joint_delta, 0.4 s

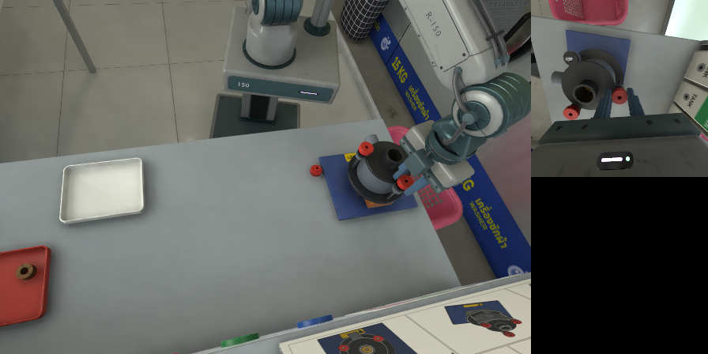R joints -18 31 16 81 -8 68 -83, 556 277 957, 0 1 -100, 88 47 1, 27. Torso joints 416. Camera 844 -38 1463, -46 7 -88, -6 99 11

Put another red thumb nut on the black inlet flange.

R430494393500560498980473
